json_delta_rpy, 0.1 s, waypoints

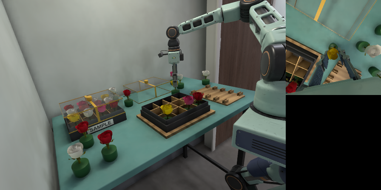R 530 -127 86, 0 1 -100, 58 -81 -1, 36. Base. Camera -42 590 371, 73 -58 -35, -66 -75 -12

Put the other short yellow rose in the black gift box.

{"arm": {"position": {"x": -0.3, "y": 0.5, "z": -0.6}, "rotation": {"roll": -0.2, "pitch": 0.1, "yaw": -0.3}, "grip": 0.19}}
